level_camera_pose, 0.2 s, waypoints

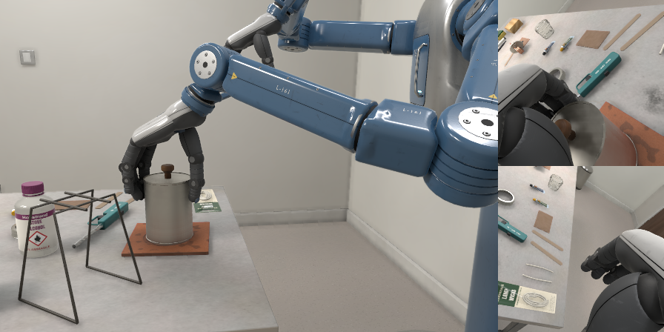R -8 37 1149, 0 100 0, -99 0 15, 136, tips 21 -15 175, 30 148 177, 6 149 178, -18 150 173, -40 147 146. L -163 239 835, 1 100 0, 95 -1 -33, 91, tips 22 -11 177, 30 -124 178, 5 -123 178, -17 -117 172, -39 -120 156. Camera 346, 0 22 98, 100 -1 0
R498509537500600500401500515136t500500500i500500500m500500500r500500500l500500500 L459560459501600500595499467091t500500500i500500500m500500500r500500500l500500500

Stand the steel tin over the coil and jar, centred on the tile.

L459560459501600500595499467076t500478498i499514500m501508499r500499500l500499500
